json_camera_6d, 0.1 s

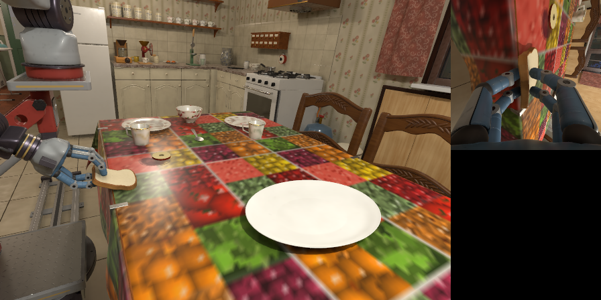R -343 64 674, 69 43 58, 56 -83 -5, 12, tips 18 -14 146, 18 14 146, -18 14 146, -18 -14 147. Base. Camera 369, 6 -92 -37
{"arm": {"position": [-0.343, 0.064, 0.674], "rotation": [-0.460, -0.361, 0.811, 0.556, -0.829, -0.053], "gripper": 0.012, "thumb": [0.018, -0.014, 0.146], "index": [0.018, 0.014, 0.146], "middle": [-0.018, 0.014, 0.146], "ring": [-0.018, -0.014, 0.147]}, "base": [0.000, 0.000, 0.000]}

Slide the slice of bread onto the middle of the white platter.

{"arm": {"position": [-0.342, 0.060, 0.673], "rotation": [-0.460, -0.362, 0.811, 0.558, -0.828, -0.053], "gripper": 0.012, "thumb": [0.018, -0.014, 0.146], "index": [0.018, 0.013, 0.146], "middle": [-0.018, 0.013, 0.146], "ring": [-0.018, -0.013, 0.146]}, "base": [0.000, 0.000, 0.000]}
